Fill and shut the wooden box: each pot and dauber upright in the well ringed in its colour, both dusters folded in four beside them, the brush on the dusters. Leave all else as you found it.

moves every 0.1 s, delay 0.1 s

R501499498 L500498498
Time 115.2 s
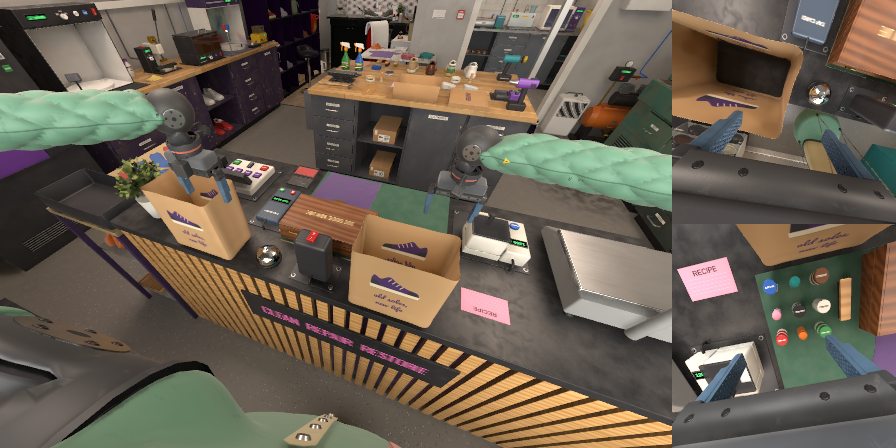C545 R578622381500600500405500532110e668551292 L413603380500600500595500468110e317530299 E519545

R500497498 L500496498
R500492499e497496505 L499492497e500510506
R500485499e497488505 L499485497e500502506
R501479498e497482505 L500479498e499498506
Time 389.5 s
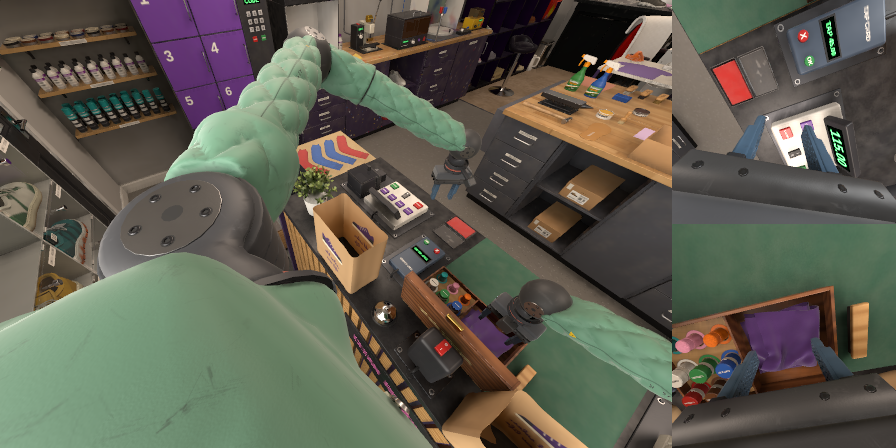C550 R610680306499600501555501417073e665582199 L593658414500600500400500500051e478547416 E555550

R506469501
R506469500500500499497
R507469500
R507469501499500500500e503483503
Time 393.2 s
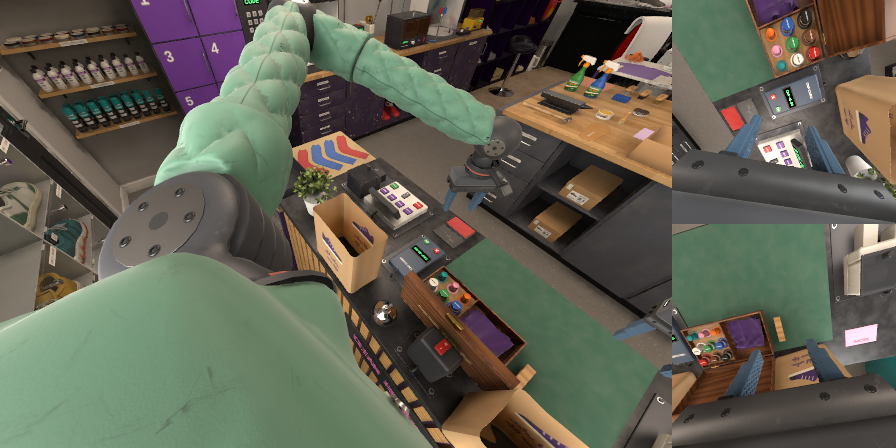C550 R639627279500600500555500417061e667552157 L583626371499600500400499500061e471532417 E555550

hold
hold
Le505512501
Le502523502
Re500499504 Le501526502
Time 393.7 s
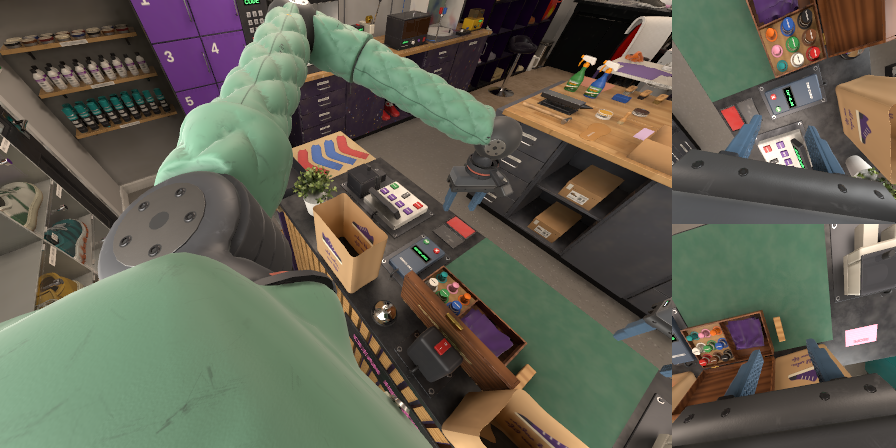C550 R639626279500600500555500417061e667552157 L583626371499600500400499500061e470537417 E555550

Le502524502
Le501524502
Le502527501
Re500504505 Le502527500
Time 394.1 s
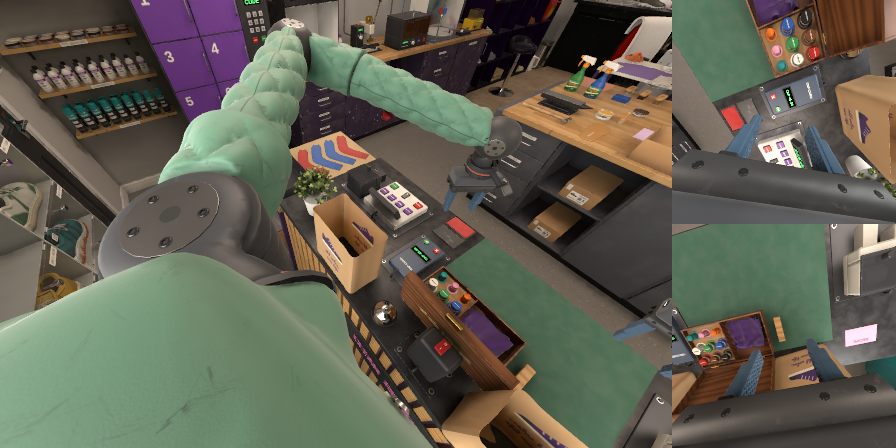C550 R639627279500600500555500417061e667551157 L583627371499600500400499500061e468548418 E555550

Le502524500
Le504525499
Le503526499
Le503524499
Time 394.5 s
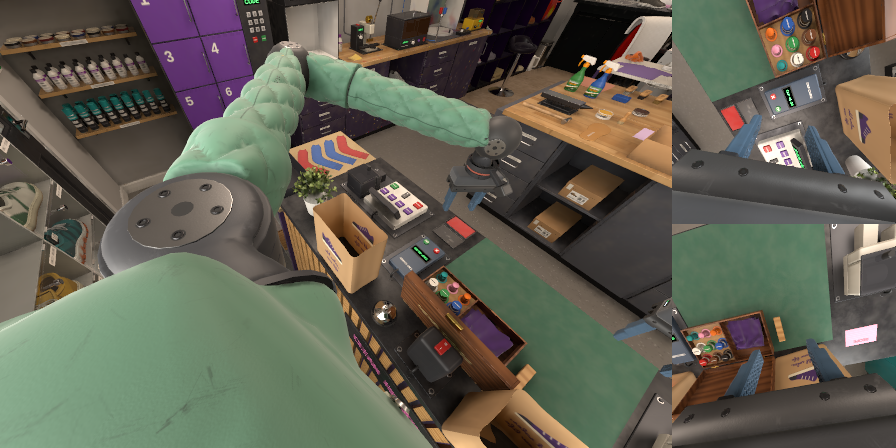C550 R639627279500600500555500417061e667551157 L583627371499600500400499500061e466558418 E555550

Le505523498
Le503525498
Le504526497
Le504525497
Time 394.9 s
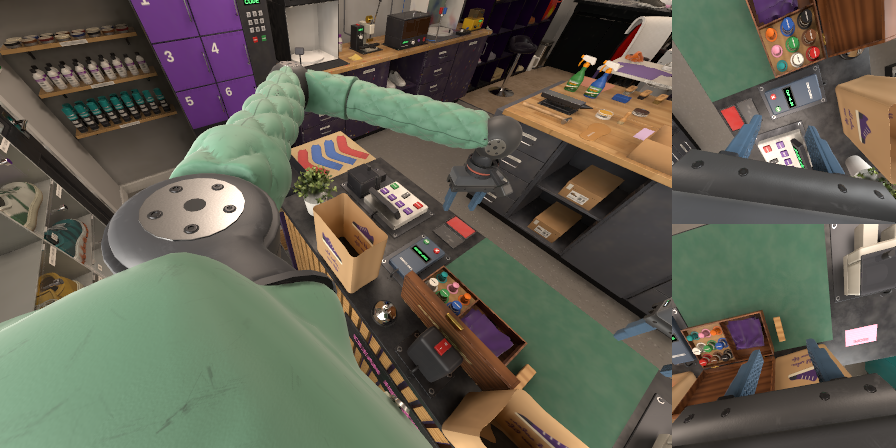C550 R639627279500600500555500417061e667551157 L583626371499600500400499500061e465567417 E555550

Le505526496
Le504526496
Le506525495
Le505525495
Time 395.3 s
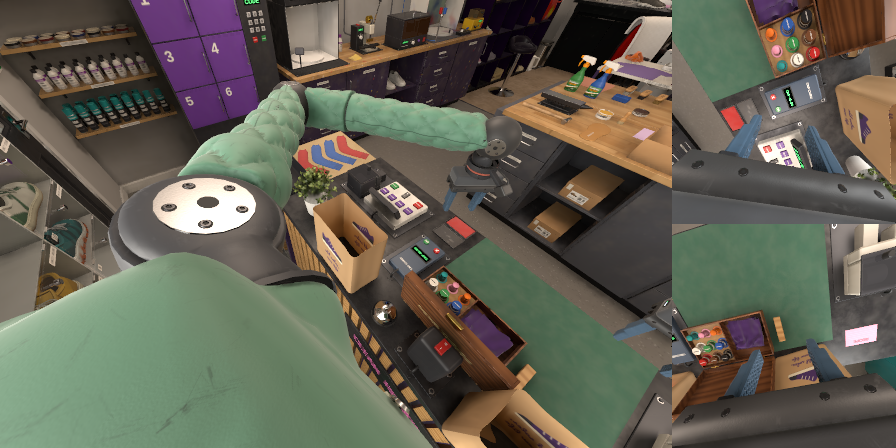C550 R639627279500600500555500417061e667551157 L583626371499600500400499500061e465577415 E555550

Le506526494
Le507527493
Le507526493
Le507527492
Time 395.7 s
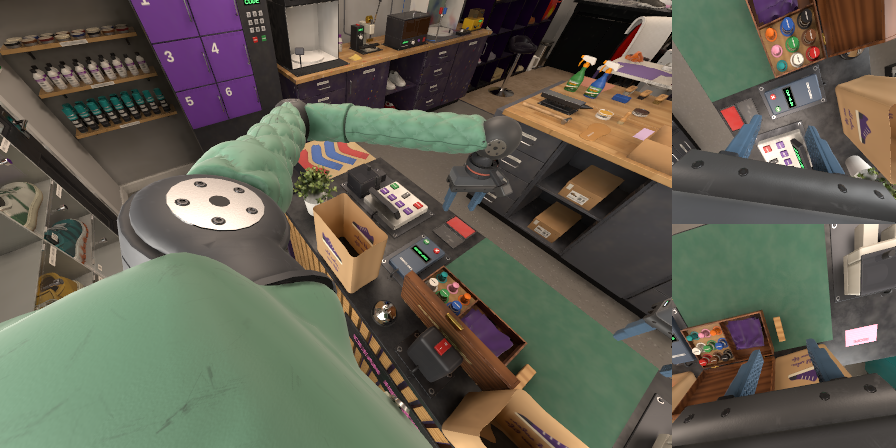C550 R639627279500600500555500417061e667551157 L583627371499600500400499500061e465588412 E555550

Le507523493
hold
hold
hold
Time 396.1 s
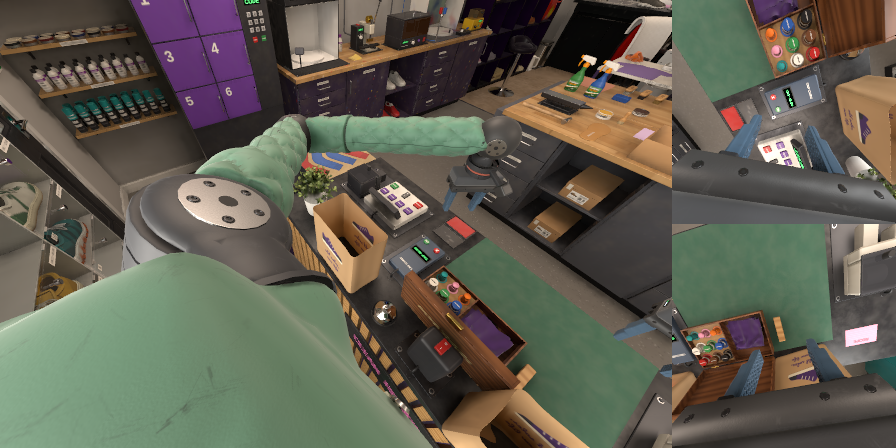C550 R639626279500600500555500417061e667551157 L583626371499600500400499500061e465593411 E555550

Re501508504 Le506502499
Re500517503
Re499527502
R499499499e499528500
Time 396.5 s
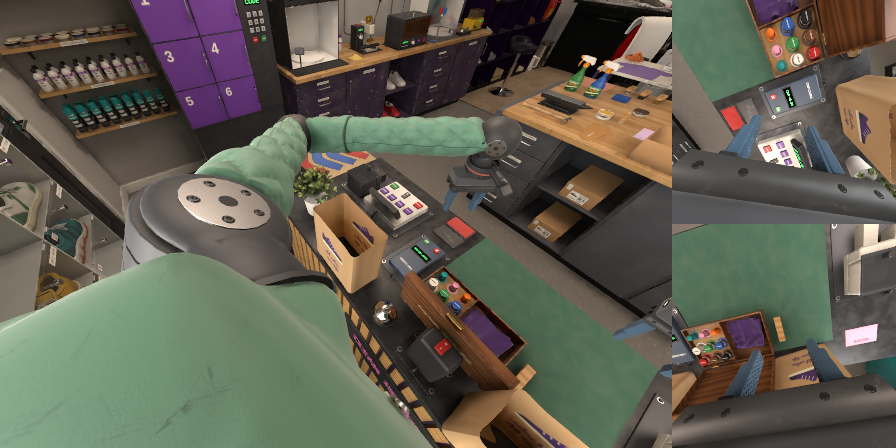C550 R639627279500600500555500417061e667557156 L583627371499600500400499500061e466593411 E555550

Re498529502
Re498527502
Re498525502
Re497527503
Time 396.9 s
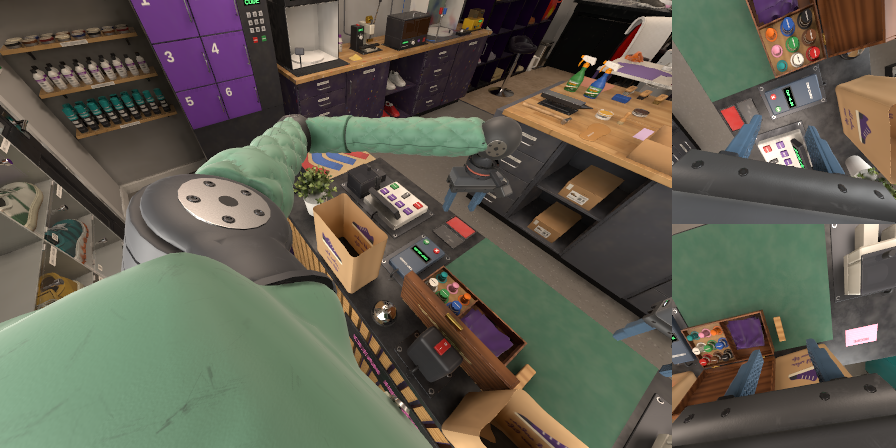C550 R639627279500600500555500417061e666568155 L583627371499600500400499500061e465593411 E555550

Re496529503
Re496527504
Re496526504
Re495527505
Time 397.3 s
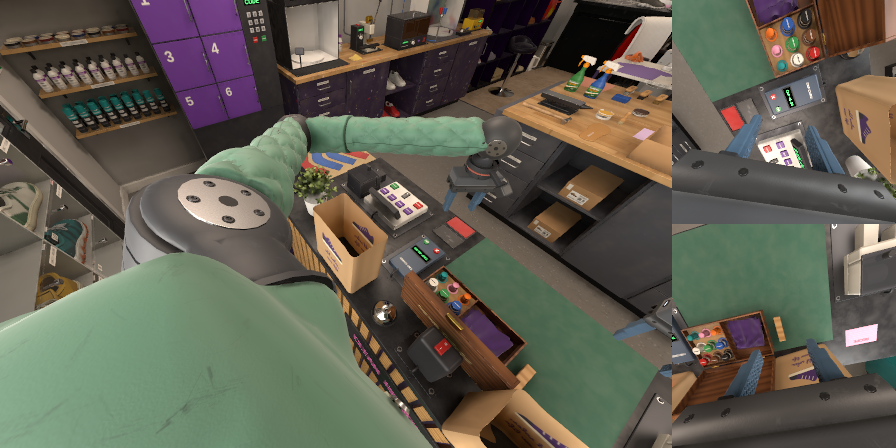C550 R639626279500600500555500417061e664579155 L583627371499600500400499500061e466593411 E555550

Re494529505
Re494527505
Re495522505
hold
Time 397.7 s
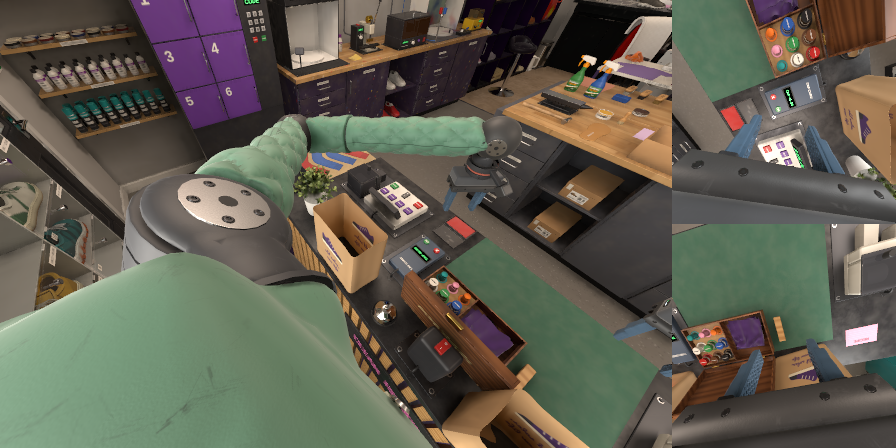C550 R639626279500600500555500417061e661590156 L583626371499600500400499500061e466593411 E555550

R499499499
hold
hold
E495499
E481496
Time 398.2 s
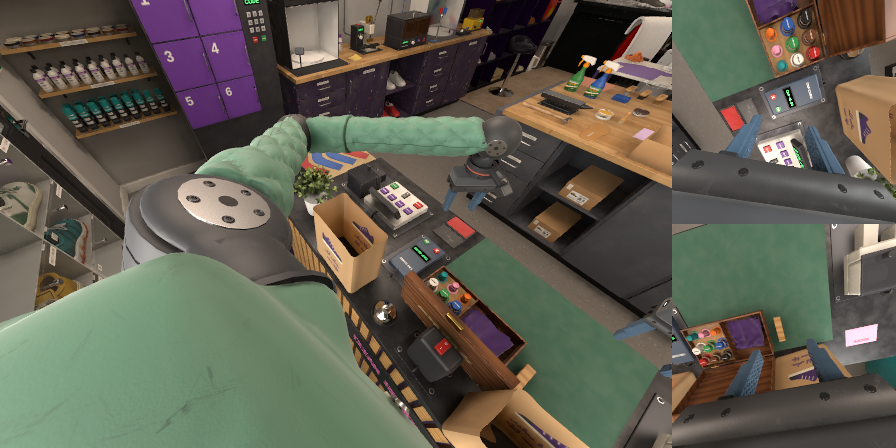C550 R639627279500600500556500417061e661590157 L583627372499600500400499499061e465593411 E555550

E458491
E432485
E406480
E382475
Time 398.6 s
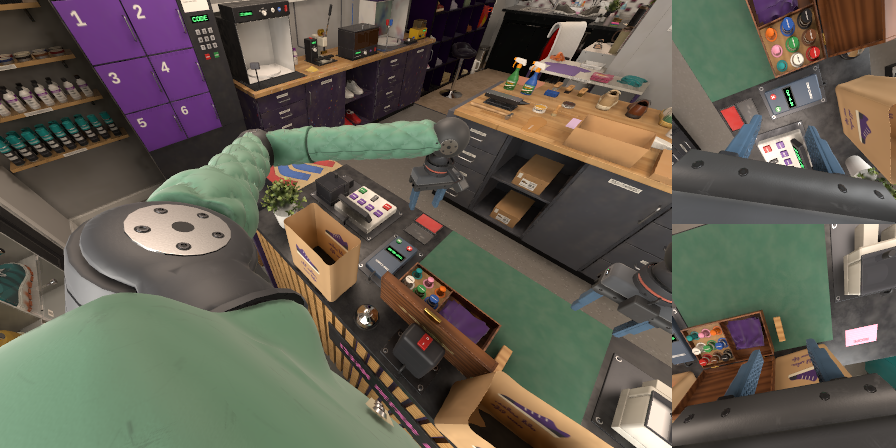C546 R623628312500600500575500434061e675591199 L545627387499600500403499474061e421594396 E540547

E362471
E345466
E334464
E326462
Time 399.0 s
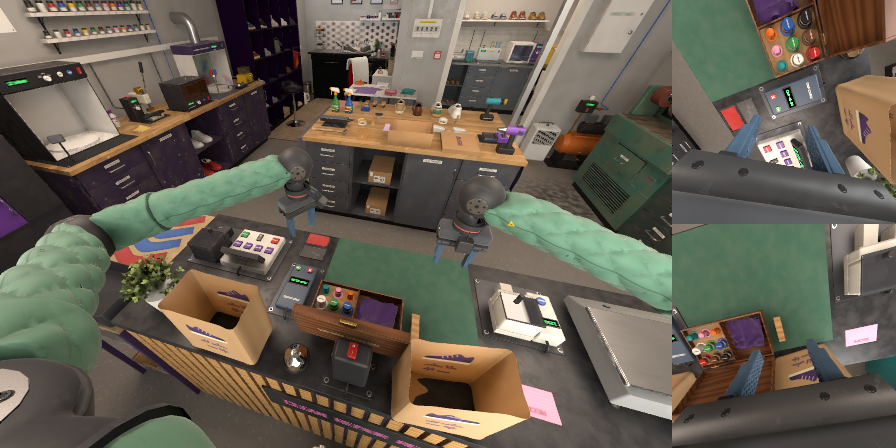C539 R549630369500600500600500492061e659594310 L442630383500600499438499421061e338596315 E503539

E326463
E329463
E337465
E351468
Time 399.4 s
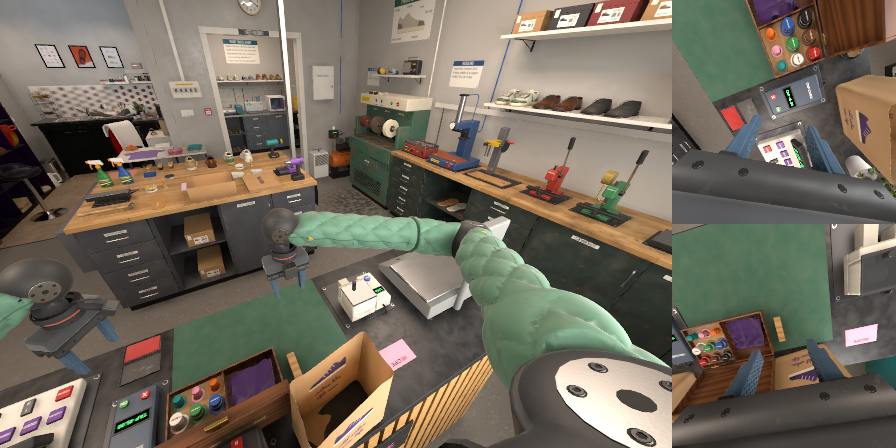C529 R441634365500600500579500562061e562597396 L353634302500600499508499400061e323600182 E460530

E369472
E391476
E417482
E445488
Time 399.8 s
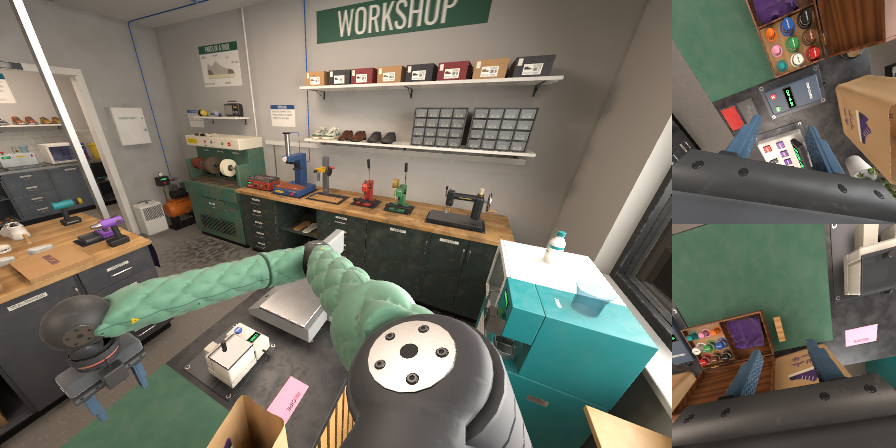C523 R381636319500600500538500592061e471600405 L336636221500600499556499417061e368602101 E431523

hold
hold
hold
hold
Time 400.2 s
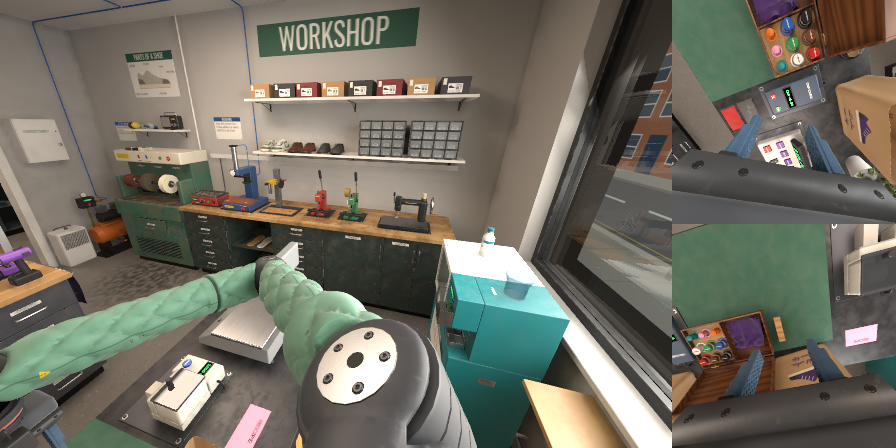C521 R372637306500600500529500596061e453600401 L337637204501600499564499423061e382603088 E425522

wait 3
E496507
E486529
E472557
E463578
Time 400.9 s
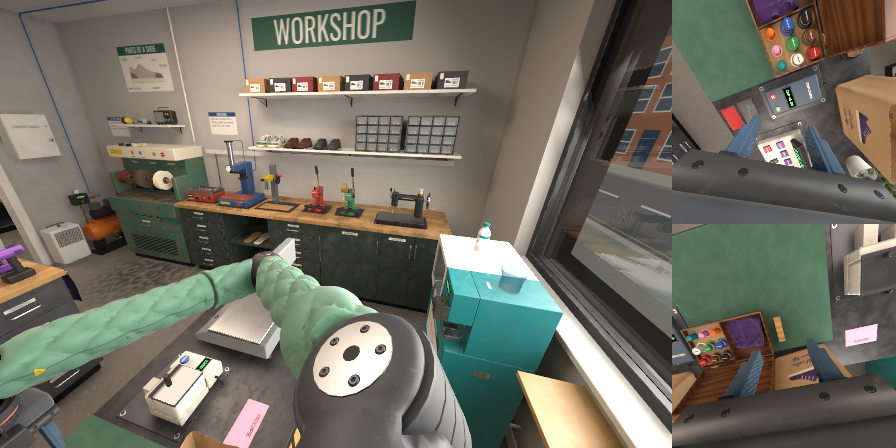C525 R370635302500600500526500597061e448599400 L338635199501600499567499425061e386601085 E423526

E462581
E471561
hold
hold
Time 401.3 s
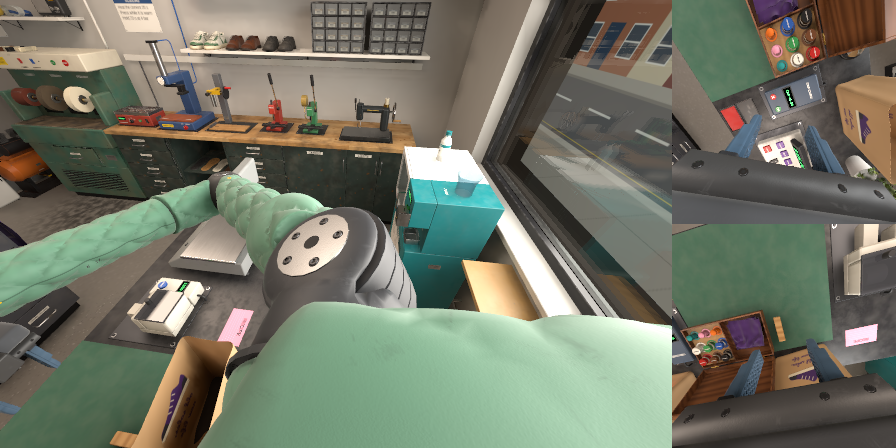C543 R360629285500600500511500599061e422592394 L344629179501600500577499436061e409595073 E415544

hold
hold
hold
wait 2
E509497
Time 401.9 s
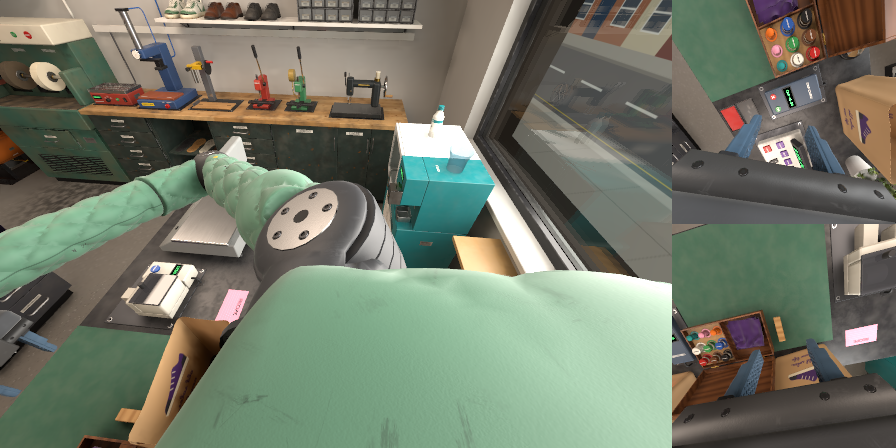C544 R360628284500600500510500600061e420592393 L345628177501600500578499437061e411595072 E414545

E529493
E557486
E588479
E616471
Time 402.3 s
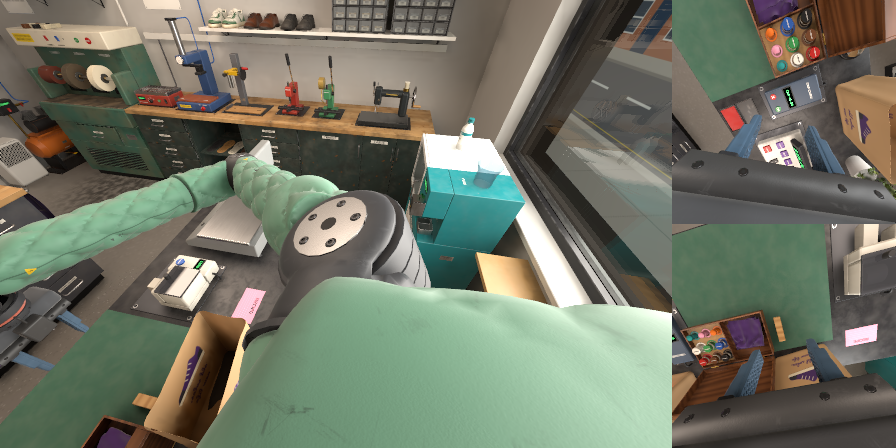C542 R373629310500600500529500596061e454593405 L337629208501600499564499423061e381595092 E426542

E638466
E654462
E662460
E662460
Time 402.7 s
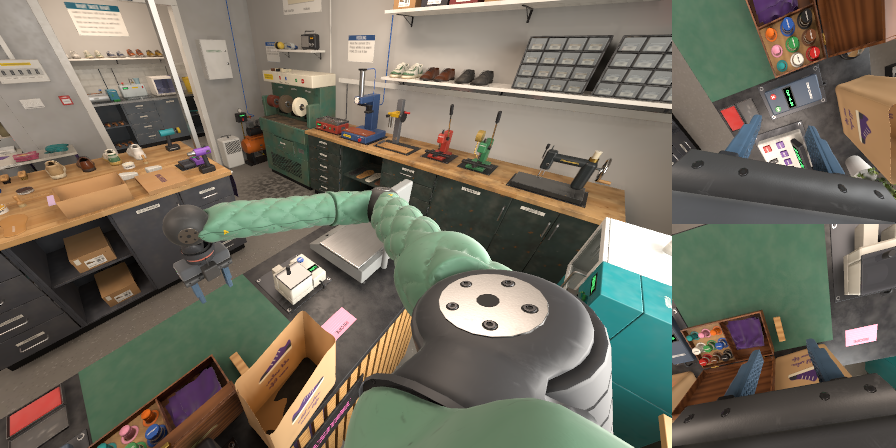C533 R445632367500600500580500559061e566596395 L355632307500600499505499400061e321599187 E462533

E652463
E636467
E613473
E584480
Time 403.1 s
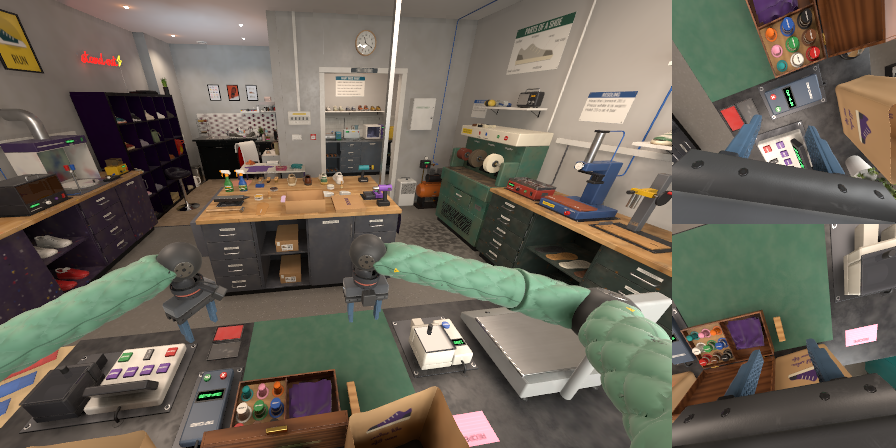C524 R536635371500600500600500501061e651599323 L428635375500600499446499416061e330602297 E498525

E552487
hold
hold
hold
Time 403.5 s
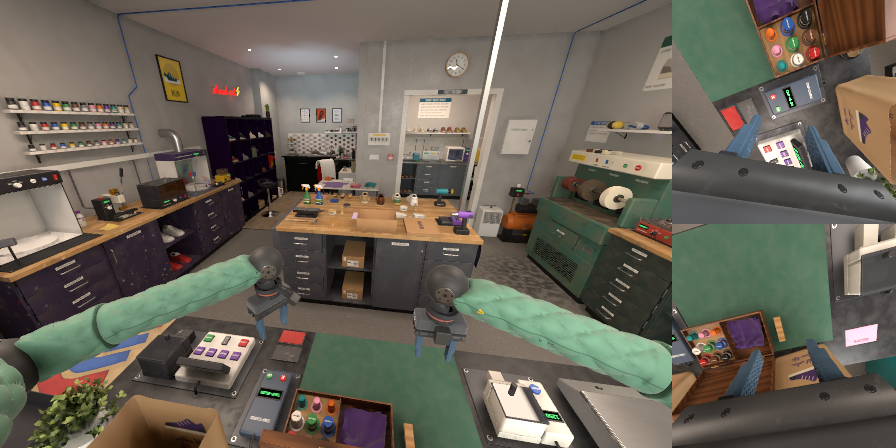C522 R560636362500600500599500483061e665600294 L455636385500600499432499427061e345603326 E508522

hold
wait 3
E512503
E538510
E572518
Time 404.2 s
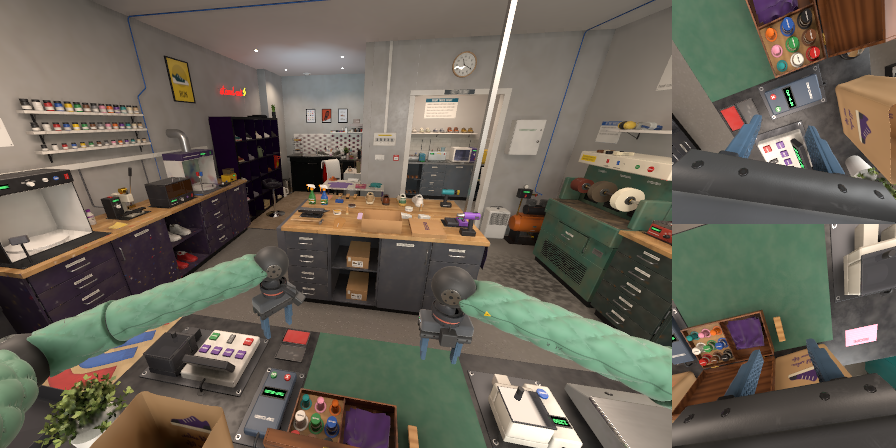C522 R567636359500600500598500478061e668600285 L463636387499600499428499430061e351602334 E511523

E605525
E627531
E637533
E634533
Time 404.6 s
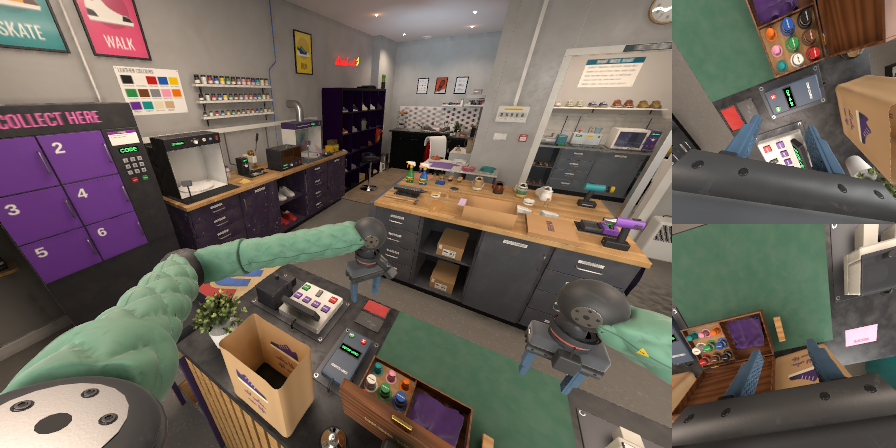C529 R622634310500600500575500434061e675597197 L544633385499600500404499473061e420600392 E540530

E617528
E587521
E552512
hold
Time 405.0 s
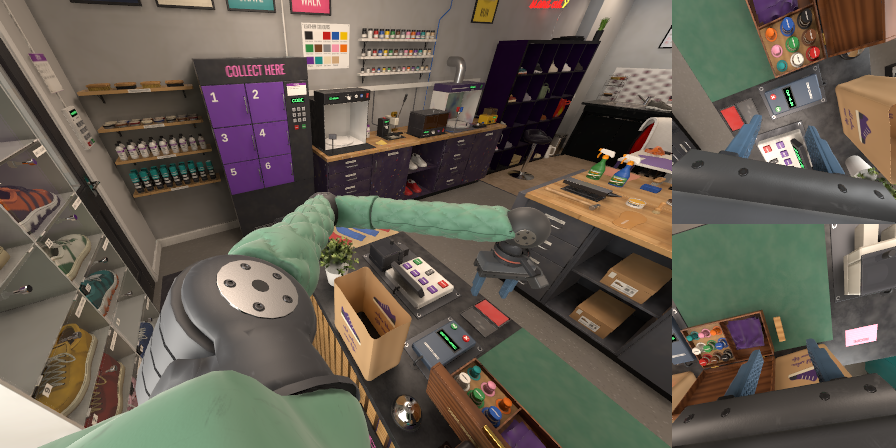C535 R645631252500600500541500409061e646595127 L605631352499600500401499516061e495598411 E564536

hold
hold
hold
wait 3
B500501500
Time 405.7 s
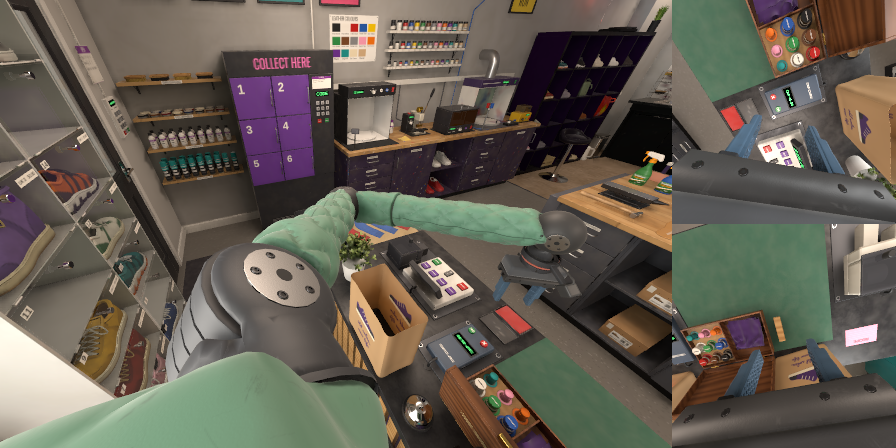C535 R645631248500600500538500408061e643595123 L609631349499600500402499519061e501598411 E566536

B500504500
B500506500
B500508500
B500510501
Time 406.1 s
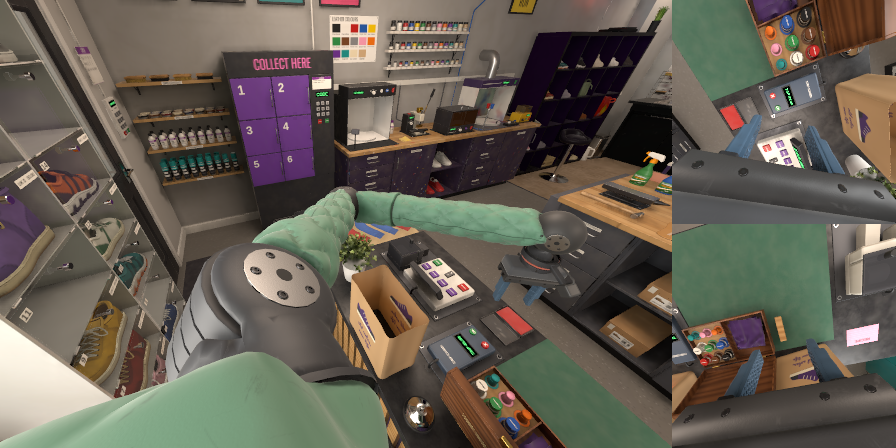C535 R645631248500600500538500408061e643595123 L609631349499600500402499519061e501598411 E566536

B500513501
B499515500
B499518500
B500520501
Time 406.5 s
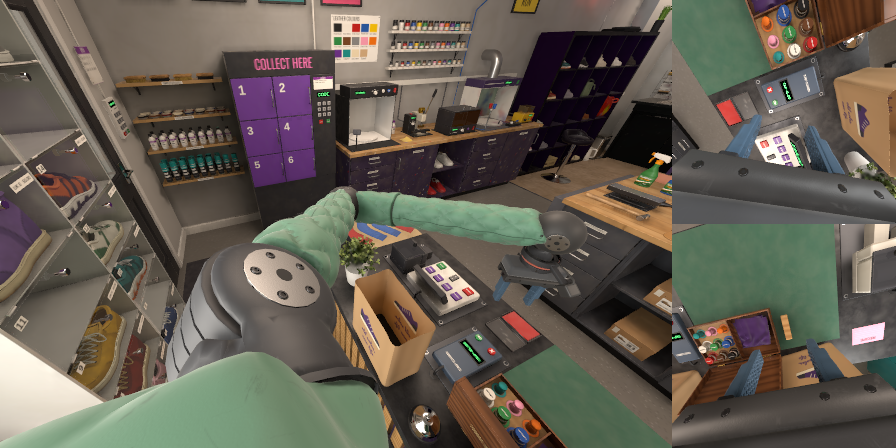C535 R645631248500600500538500408061e643595123 L609631349499600500402499519061e501598411 E566536

B500522501
B499525501
B499526501
B500529501
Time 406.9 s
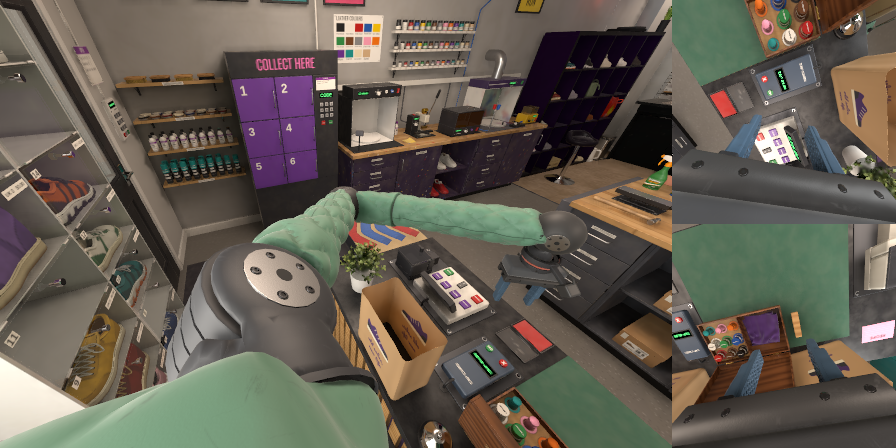C535 R645631248500600500538500408061e643595123 L609631349499600500402499519061e501598411 E566536

B500531501
B499533501
B499535501
B499536501
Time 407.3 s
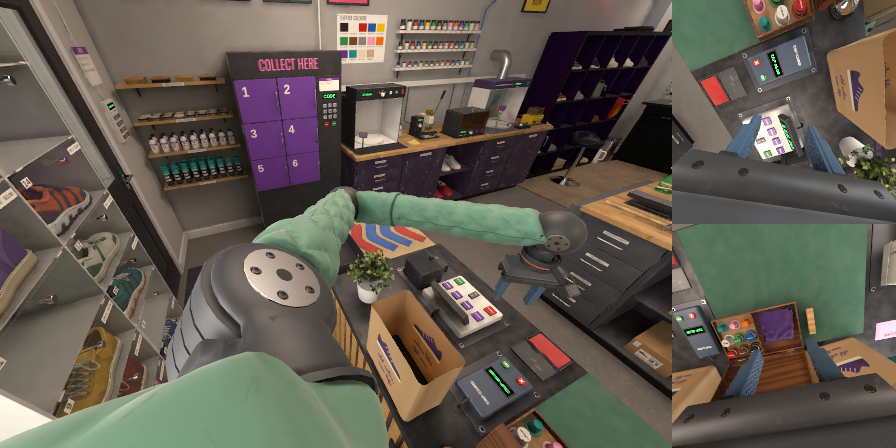C535 R645631248500600500538500408061e643595123 L609631349499600500402499519061e501598411 E566536

B499539502
B499541502
B499541501
B499544501
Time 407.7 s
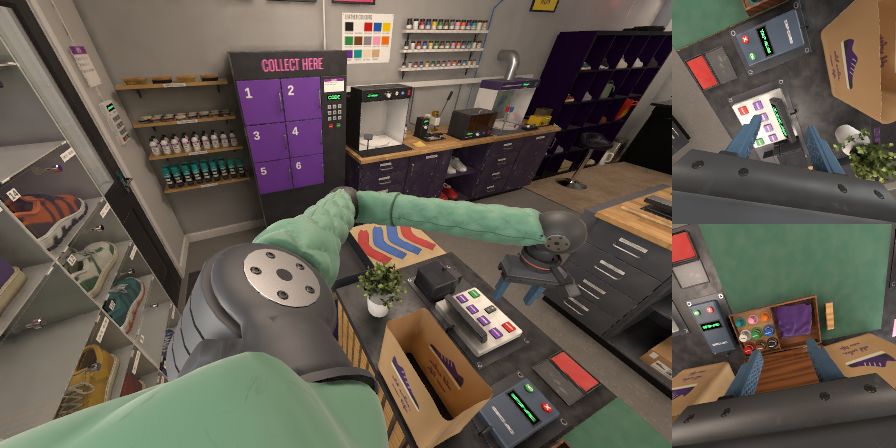C535 R645631248500600500538500408061e643595123 L609631349499600500402499519061e501598411 E566536

B499546502
B499547502
B499548501
B499549501
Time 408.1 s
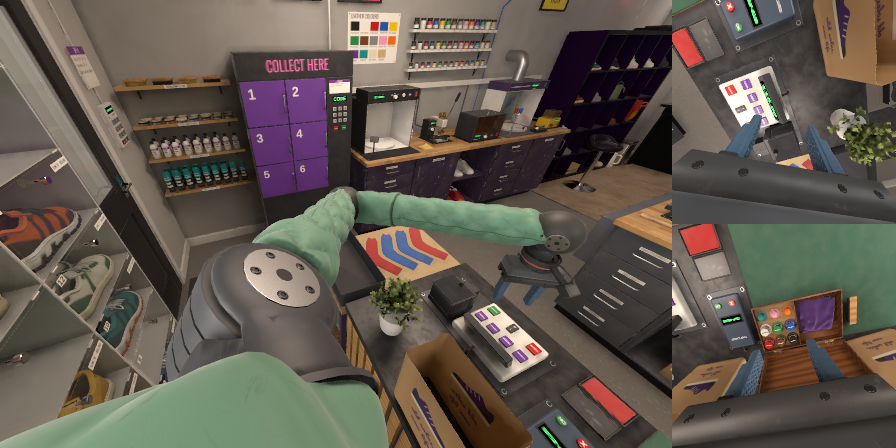C535 R645631248500600500538500408061e643595123 L609631349499600500402499519061e501598411 E566536

B499552502
B499552502
B499554502
B498555502
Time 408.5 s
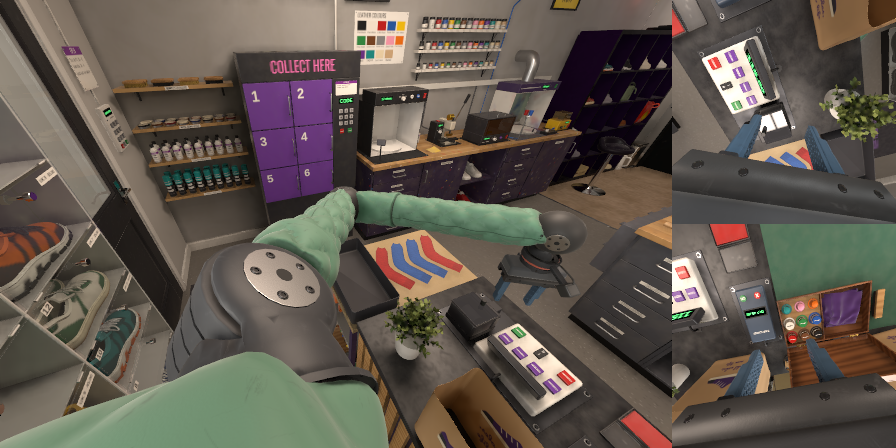C535 R645631248500600500538500408061e643595123 L609631349499600500402499519061e501598411 E566536

B498555502
B499558502
B499558502
B498558502
